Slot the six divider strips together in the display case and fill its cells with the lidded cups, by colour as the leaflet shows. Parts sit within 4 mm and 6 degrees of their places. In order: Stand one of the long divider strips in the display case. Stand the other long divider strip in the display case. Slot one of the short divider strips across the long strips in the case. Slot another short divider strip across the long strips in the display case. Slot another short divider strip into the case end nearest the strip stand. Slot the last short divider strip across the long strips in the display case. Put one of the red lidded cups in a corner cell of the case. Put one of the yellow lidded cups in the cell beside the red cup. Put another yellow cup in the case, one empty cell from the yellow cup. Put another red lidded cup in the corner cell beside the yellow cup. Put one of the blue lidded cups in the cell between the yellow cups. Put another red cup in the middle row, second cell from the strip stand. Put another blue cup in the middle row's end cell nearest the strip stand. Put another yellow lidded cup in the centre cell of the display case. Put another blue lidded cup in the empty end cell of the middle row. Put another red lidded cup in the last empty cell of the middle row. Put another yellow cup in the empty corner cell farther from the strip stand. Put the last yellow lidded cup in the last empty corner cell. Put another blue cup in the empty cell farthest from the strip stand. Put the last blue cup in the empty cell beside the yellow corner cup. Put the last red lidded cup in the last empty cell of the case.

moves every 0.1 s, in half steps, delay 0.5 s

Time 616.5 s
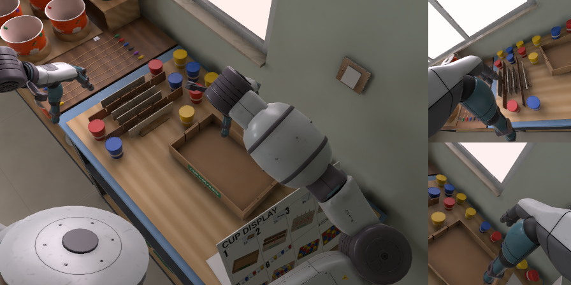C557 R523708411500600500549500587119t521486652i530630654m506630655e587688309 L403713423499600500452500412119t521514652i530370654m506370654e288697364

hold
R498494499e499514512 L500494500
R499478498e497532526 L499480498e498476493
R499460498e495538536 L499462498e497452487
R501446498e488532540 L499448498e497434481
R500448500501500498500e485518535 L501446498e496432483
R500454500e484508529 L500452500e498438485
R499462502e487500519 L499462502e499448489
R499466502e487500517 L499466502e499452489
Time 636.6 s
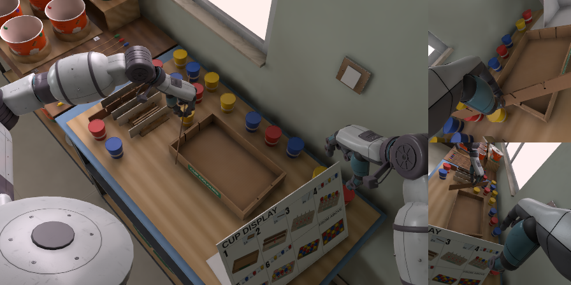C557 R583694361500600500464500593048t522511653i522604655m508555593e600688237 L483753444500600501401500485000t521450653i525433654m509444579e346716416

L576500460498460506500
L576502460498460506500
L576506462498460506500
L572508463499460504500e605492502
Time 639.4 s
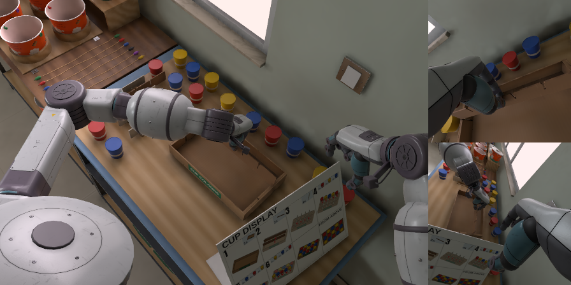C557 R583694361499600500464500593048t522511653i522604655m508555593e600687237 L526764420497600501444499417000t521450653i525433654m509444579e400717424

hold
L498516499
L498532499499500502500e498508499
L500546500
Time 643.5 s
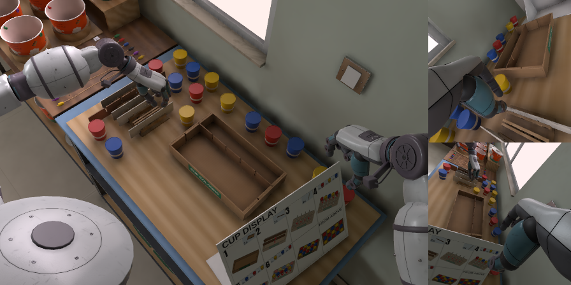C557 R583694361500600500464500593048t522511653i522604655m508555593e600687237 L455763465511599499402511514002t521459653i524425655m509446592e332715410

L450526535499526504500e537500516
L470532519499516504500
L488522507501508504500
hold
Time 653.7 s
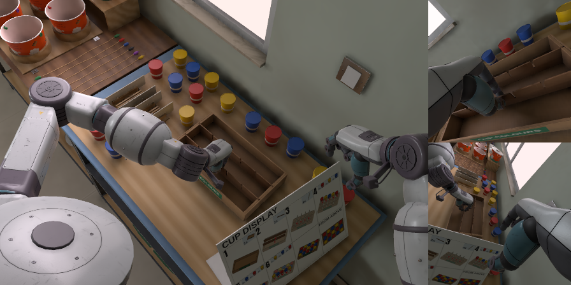C557 R583694361500600500464500593048t522511653i522604655m508555593e600687237 L512776406505599510445511417000t521452652i525430655m509445579e389715424

L439476552498542499500m500501504
L437488554498542499500
L437494554498542499500m500499502e390486471
L435498553498542499500e398484470
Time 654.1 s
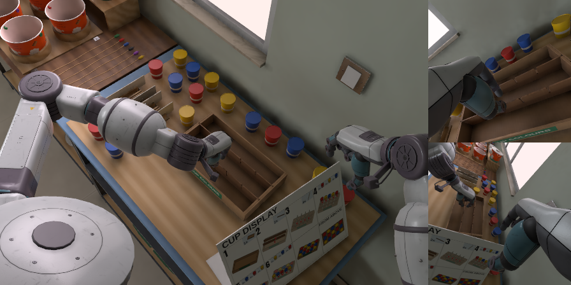C557 R583694361499600500464500593048t522511653i522604655m508555593e600687237 L511767407505599510439511421002t521458653i524425654m509446585e382708425

L435498553499542498500e415486468
L434502555498542499500m500499501
L436500556498540499500
L437504554498540499500
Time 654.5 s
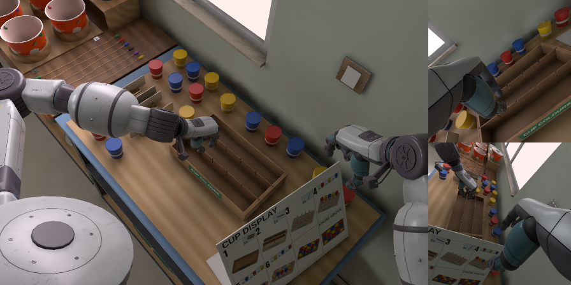C557 R583694361499600500464500593048t522511653i522604655m508555593e600688237 L499759417508599507417511445002t521459654i524425655m509447591e359704421

L438500554498542499500
L438500554498542499500
L437502554498542501500
L437502554499542502500e491512496
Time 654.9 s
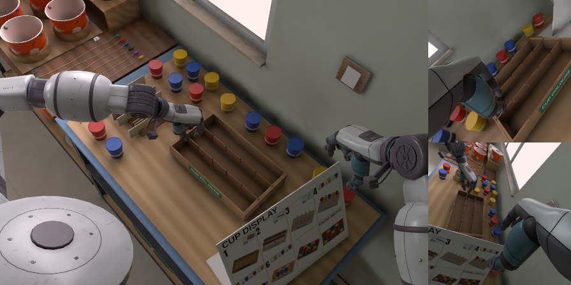C557 R583694361500600500464500593048t522511653i522604655m508555593e600687236 L487758427510599505405511471003t521459654i524425655m509446592e342701415

L437502552499542502500e498510499
L439504552499542502500e507512504
L439510552499542502500e516514508
L442518549499542502500e520516509
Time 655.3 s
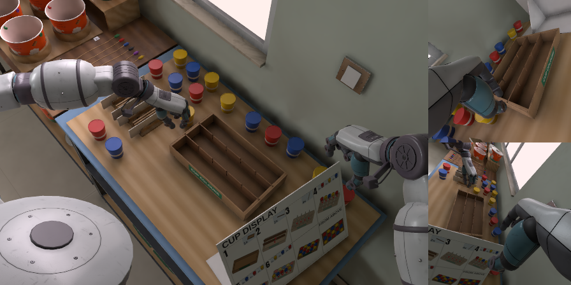C557 R583694361500600500464500593048t522511653i522604655m508555593e600687236 L474759438511599501401511499003t521459654i524425655m509446593e333704411

L450530543499538502500e526514513
L460538535499534504500
L474544520499526504500
L489538510499518504500
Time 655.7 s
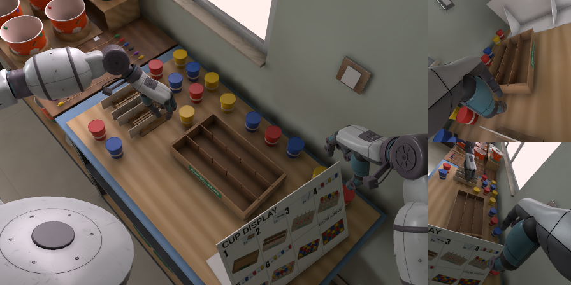C557 R583694361500600500464500593048t522511653i522604655m508555593e600688237 L462759448511599498404511527003t521459654i524425655m509446593e332706410

L498526501
hold
hold
hold
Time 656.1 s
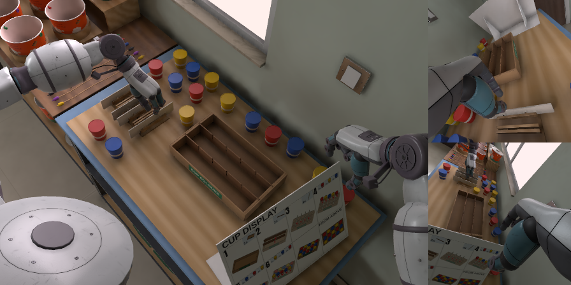C557 R583694361500600500464500593048t522511653i522604655m508555593e600688237 L451764457511599495415512551003t521459654i524425655m509446593e335709412

L500518500502500501500
L500534500
L500538500
L500526500
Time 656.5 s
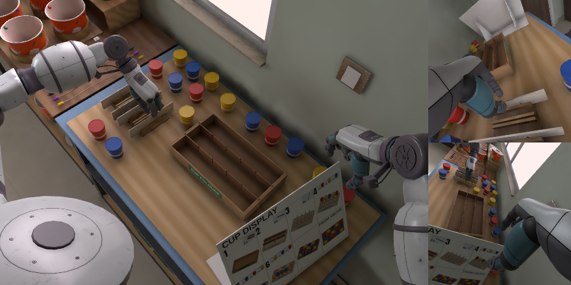C557 R583694361500600500464500593048t522511653i522604655m508555593e600688237 L450769458509599493419511558003t521459654i524425655m509446593e338712413

L500514500
hold
hold
hold
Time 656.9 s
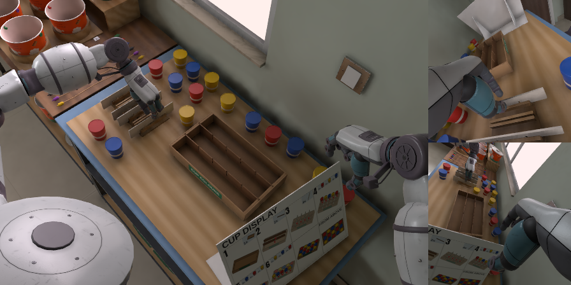C557 R583694361500600500464500593048t522511653i522604655m508555593e600688237 L450772458508599494419510558003t521459654i524425655m509446593e338713413

Lt500495500i500504500
Lt500494500i500505500
Lt500494500i500506500
Lt500494500i501506500
Lt500496500
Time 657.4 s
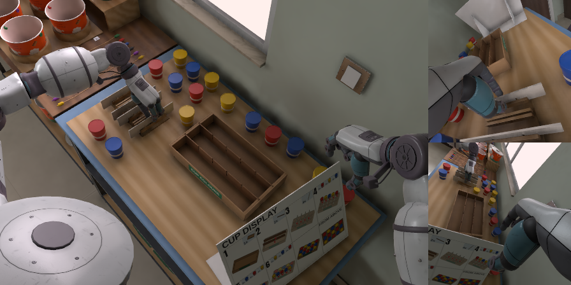C557 R583694361500600500464500593048t522511653i522604655m508555593e600688237 L450776458509599494419510558003t521459654i524425655m509446593e339715413

Lt501494498i501506498m500500499
Lt501489496i502511496m500501496
Lt501486494i502514494
L500486500m500500496
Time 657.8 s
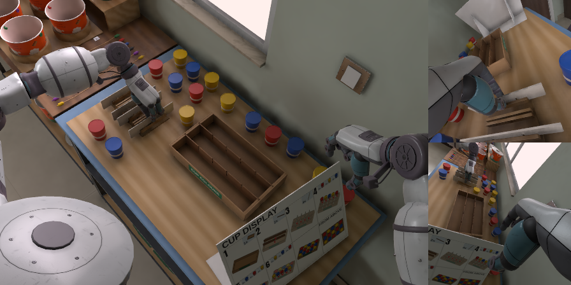C557 R583694361500600500464500593048t522511653i522604655m508555593e600688237 L450776458509599494419510558000t521453654i524431655m509446593e339715413

L501462498t502486495i503514495m500500496e499480502
L502430499m500500496e498470501
L507404496i502514495m500500496e503464505
L526408480e507466506
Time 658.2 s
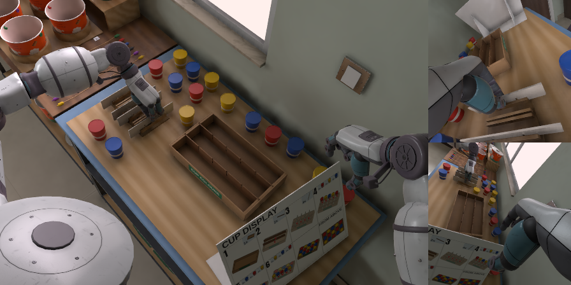C557 R583694361500600500464500593048t522511653i522604655m508555593e600688237 L450776458509599494419510558000t521451653i525433655m509446590e339715413

L557432457m500500496e522476512
L584464439e531488514
L596484432e539496516
L597494430m500499498e543496517
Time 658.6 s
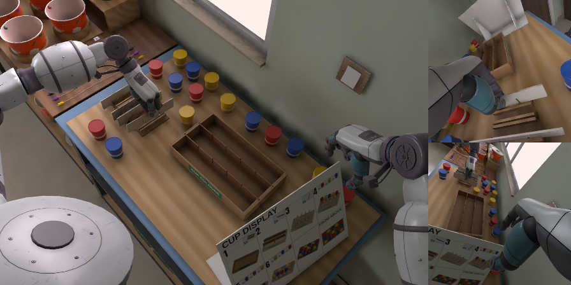C557 R583694361500600500464500593048t522511653i522604655m508555593e600687237 L450767458509599494419510558000t521451653i526433655m509446585e338711413

L597498430498498499500e551496519
L597500430e551500517
L597500430e559498519
L595500429e560498517
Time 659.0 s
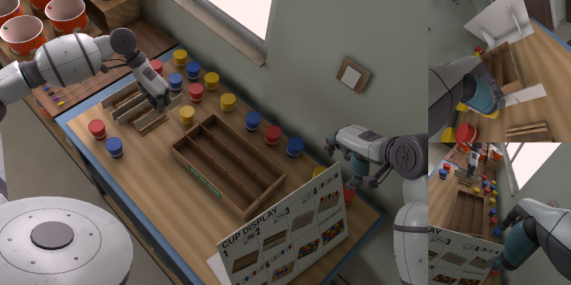C557 R583694361500600500464500593048t522511653i522604655m508555593e600687237 L462754449508600495419510558000t521451653i525433655m509446581e342706415

L595500429501498498500e564498517
L597500430e566496515
L597502430e573496515
L597502430e581494513
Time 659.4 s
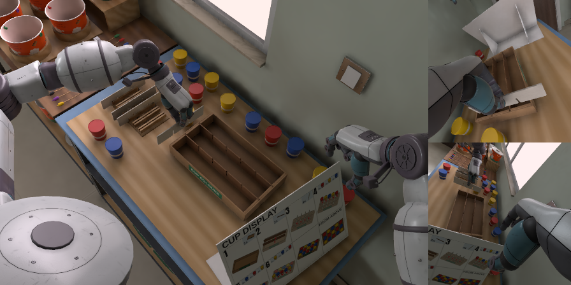C557 R583694361500600500464500593048t522511653i522604655m508555593e600687237 L482754435508600494418510557000t521451653i525433655m509445579e352706419

L597498430501498498500e580492510
L595500429e583492507
L595504429e588494504
L591506435e584494501
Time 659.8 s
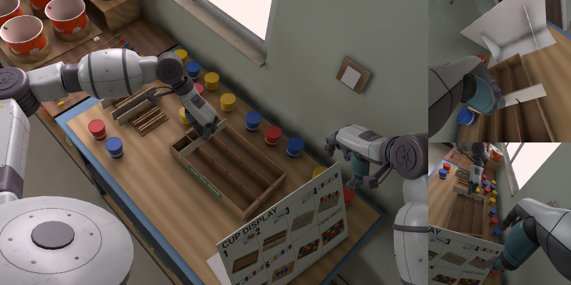C557 R583694361500600500464500593048t522511653i522604655m508555593e600687237 L501754421508599494418510556000t521451653i525433655m509445579e365704423

L584514439e581498498
L564522452501498498500
L539528471
L516530488
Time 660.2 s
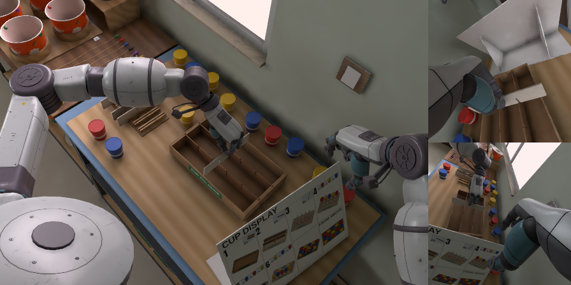C557 R583694361500600500464500593048t522511653i522604655m508555593e600688237 L520754407508600494418510556000t521451653i525433655m509445579e382703425

L504518499
hold
L499500502500500500500
hold
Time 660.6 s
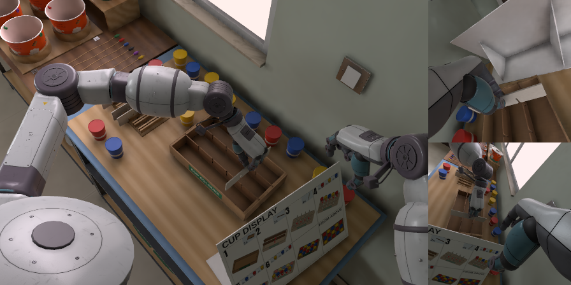C557 R583694361499600500464500593048t522511653i522604655m508555593e600687237 L536757395508599494417510555000t521451653i525433655m509445579e398702425

L500500500
L500510500501498498500
L500522500499494496500
L498532499
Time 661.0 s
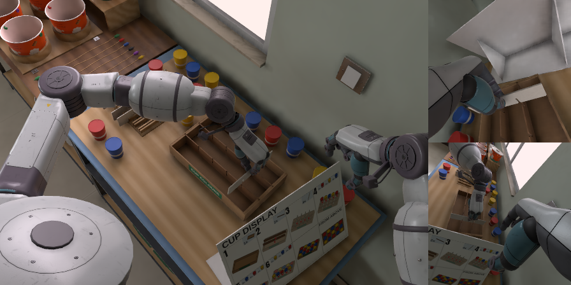C557 R583694361500600500464500593048t522511653i522604655m508555593e600687237 L537760395509599494417511555000t521451653i525433655m509445579e400704425

L498534499e494512500
L500538500
L500540500
L500542500
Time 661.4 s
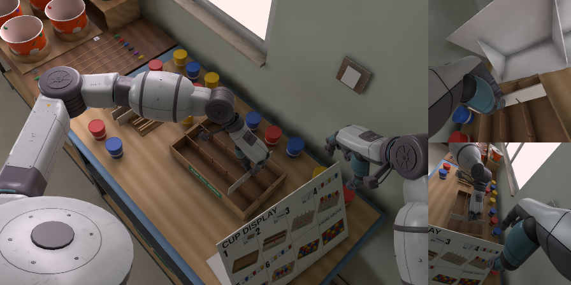C557 R583694361500600500464500593048t522511653i522604655m508555593e600687236 L537760395509599494417511555000t521451653i525433655m509445579e400705425

L500540500
L500534500
L500524500
L500512500
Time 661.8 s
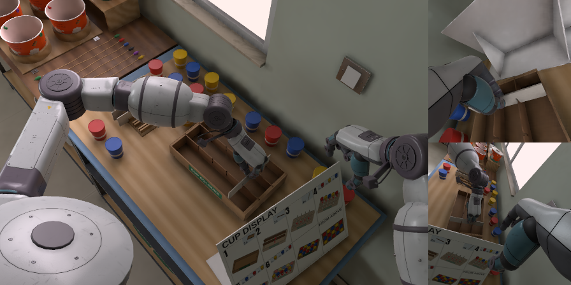C557 R583694361500600500464500593048t522511653i522604655m508555593e600688237 L537768395511599494416512553000t521451653i525433655m509445579e399708425

hold
hold
L500498500t503489497i502511496m500499499
Lt501496499i501504499m500499500e502492501
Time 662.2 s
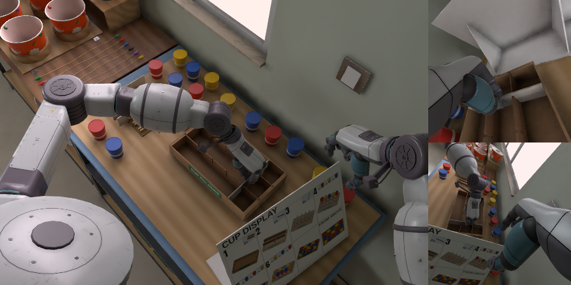C557 R583694361500600500464500593048t522511653i522604655m508555593e600687237 L537776394511599494416512553000t521451653i525433655m509445579e399713424

Lt500501500i500499500m500501500
L500498500m500501501
Li500499500
L500494500t500501500
L500474500t500503500i499497500
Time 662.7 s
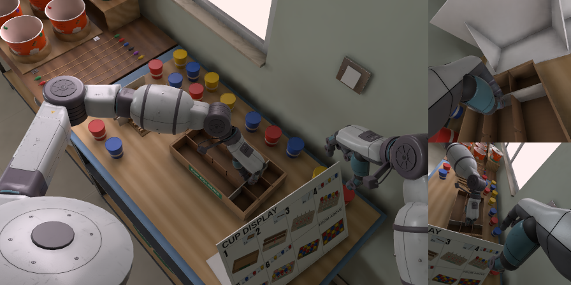C557 R583694361500600500464500593048t522511653i522604655m508555593e600687237 L537776394511599494416512553000t521451653i525433655m509445579e399714424

L497448503t500506499i499493499m500500504
L477426519t500505500i499494500m500501507e476464504
L454424536m500500505e449462505
L428440554500502500500i500499500m500500503e427474504
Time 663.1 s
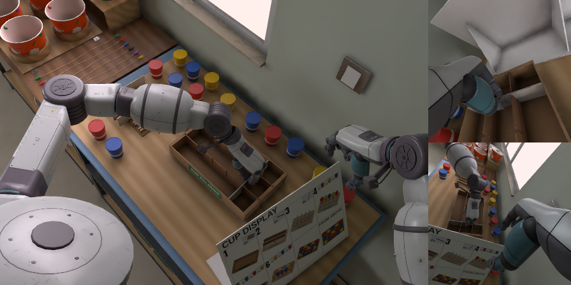C557 R583694361500600500464500593048t522511653i522604655m508555593e600687237 L537776394511599494416512553000t521453653i525431655m509445579e399713424

L413466566m500500503e421496500
L406486575499502502500e416506497
L406498575499502502500m500500503e413506494
L407502573m500500503e420508492
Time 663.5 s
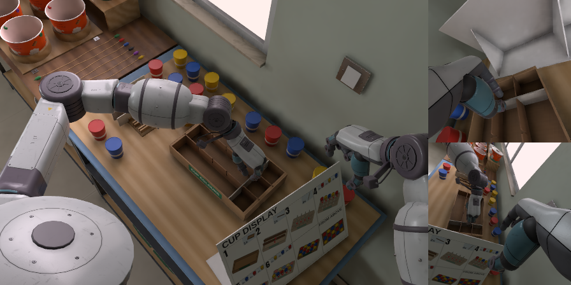C557 R583694361499600500464500593048t522511653i522604655m508555593e600687237 L535767396511599494416512553001t521458653i524426655m509446584e397709425

L404500574499502502500e424510489
L404500574m500500503e427504487
L404500574499502502500e431500486
L404502574499502502500e438502486
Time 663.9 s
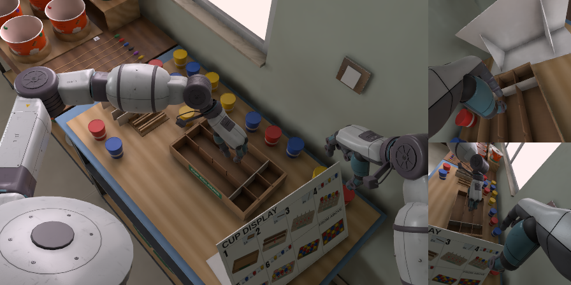C557 R582694361499600500464500593048t522511653i522604655m508555593e600687237 L519759408511599495416512554003t521459653i524425655m509446588e381706425

L406500575499502502500e439506482
L406500575499502502500e448502485
L407500573e449500483
L404500574e453498484
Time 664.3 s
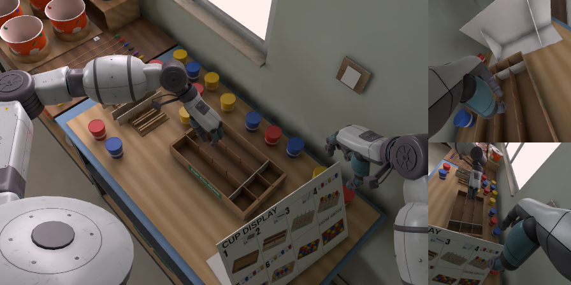C557 R583694361499600500464500593048t522511653i522604655m508555593e600687237 L500759423511599494417512555003t521459653i524425655m509446591e365707423

L404500574499502502500e460496486
L404502574
L407502573501502502500
L407504573501502502500e476502490
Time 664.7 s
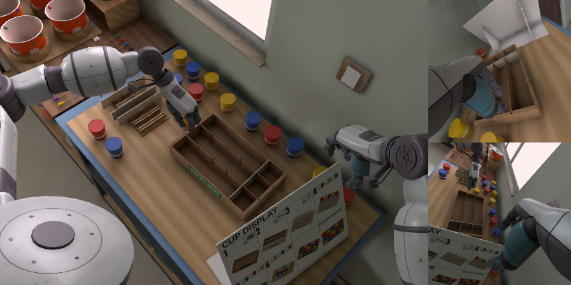C557 R583694361500600500464500593048t522511653i522604655m508555593e600687237 L481759438510599494418512556003t521459653i524425655m509446593e352708419

L409510572e480496491
L417524565
L432538555
L458548535501502502500
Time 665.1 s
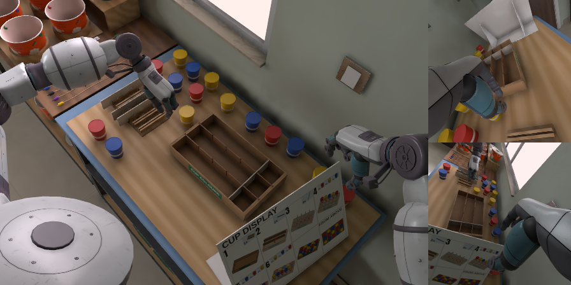C557 R583694361500600500464500593048t522511653i522604655m508555593e600688237 L462759452510599493418512557003t521459653i524425655m509446593e343708416

L481544516
L497530503
hold
hold
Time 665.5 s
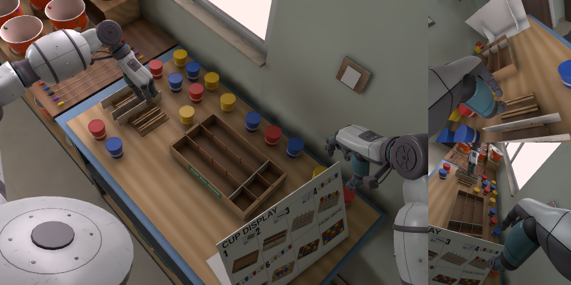C557 R583694361500600500464500593048t522511653i522604655m508555593e600687237 L443761467510599494419512557003t521459653i524425655m509446593e339709414

hold
hold
L500518500
L500534500e502506501
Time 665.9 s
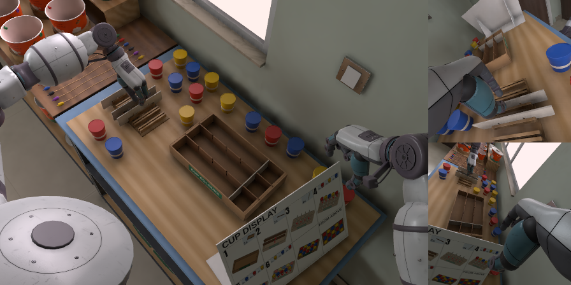C557 R583694361500600500464500593048t522511653i522604655m508555593e600687237 L438769471509599494419511558003t521459653i524425655m509446593e339712413

L500538500
L499526502
L500514500
hold
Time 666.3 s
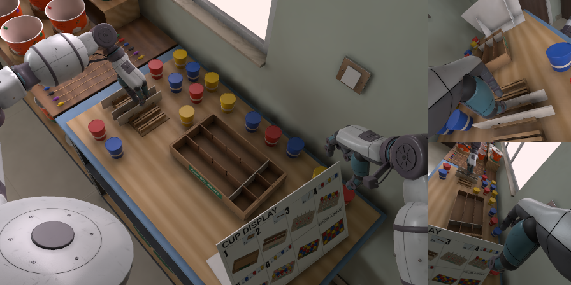C557 R583694361500600500464500593048t522511653i522604655m508555593e600687237 L438769471509599494419510558003t521459653i524425655m509446593e339712413

L500500500
hold
hold
hold
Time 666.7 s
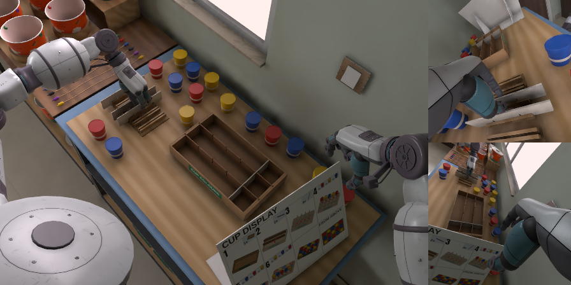C557 R583694361500600500464500593048t522511653i522604655m508555593e600688237 L438776471509599494419510558003t521459653i524425655m509446593e339714414

Lt500496500i500502500
Lt500495500i500504500
Lt500495500
Lt500495500i500504500
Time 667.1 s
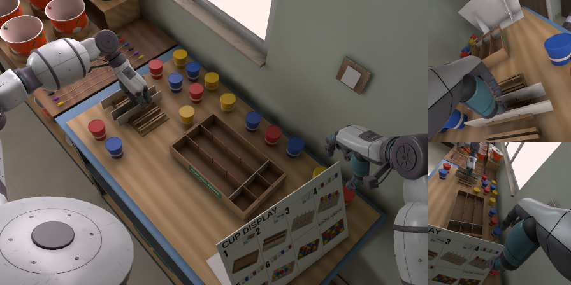C557 R583694361500600500464500593048t522511653i522604655m508555593e600688237 L438776471509599494419510558003t521459653i524425655m509446593e339714414

Lt500496500i500504500
Lt500496500i500504500
Lt500498500
Lt501495498i501505498m500500499
Lt502490496i502509496m500500496
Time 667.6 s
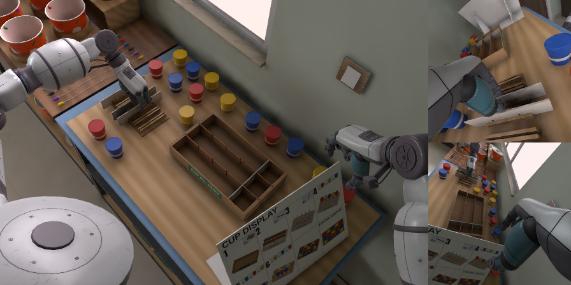C557 R583694361500600500464500593048t522511653i522604655m508555593e600688237 L438776471509599494419510558000t521454653i524428655m509446593e339714414

Lt501486495i502513495
L500486500t501487495m500500496
L500460500m500500496
L502428499t502488496m500500496
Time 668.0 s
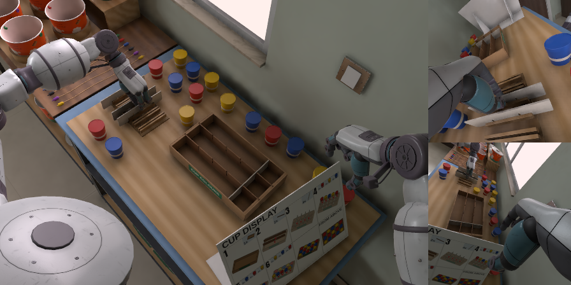C557 R583694361500600500464500593048t522511653i522604655m508555593e600688237 L438776471509599494419510558000t521451654i524431655m509446593e339714414

L506404493m500500496e496464501
L526406478e503462505
L559432457m500500496e511472507
L584466437498500501500e520488509
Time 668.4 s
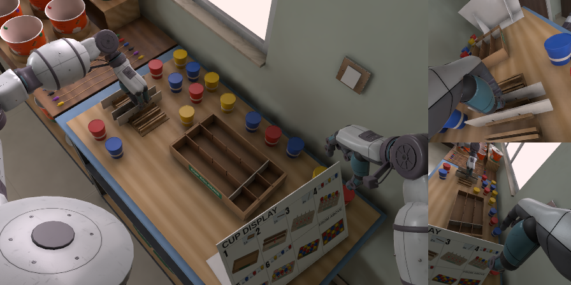C557 R583694361500600500464500593048t522511653i522604655m508555593e600688237 L438775471509599494419510558000t521450653i525432654m509446588e339714414

L597486430e524494510
L597494430498498499500m500499498e528500511
L597500428e530500512
L597498428
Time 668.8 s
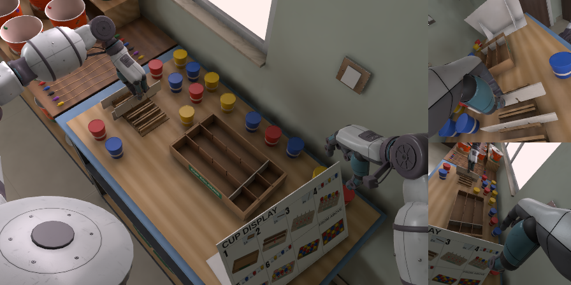C557 R583694361500600500464500593048t522511653i522604655m508555593e600687237 L439759470509599495419510558000t521450653i525432654m509446583e338708414

L595502428
L597500430501498498500e545500516
L597500430e548498514
L597500428e556494516
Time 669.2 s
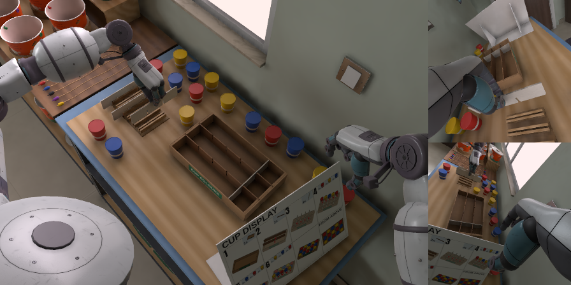C557 R583694361499600499464500593048t522511653i522604655m508555593e600688237 L457754457508600494419510558000t521450653i525432654m509446580e343706416

L595500428e560498516
L595502428e564496517
L597498430501498498500e571494514
L597504428e573496513
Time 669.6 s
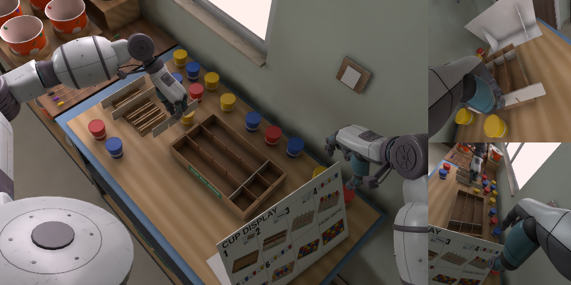C557 R583694361500600500464500593048t522511653i522604655m508555593e600688237 L477754442508600494418510557000t521450653i525432654m509445579e352706419

L597498430e580492510
L590508430e579498508
L584510439501498498500e569498505
L564522452e557506502
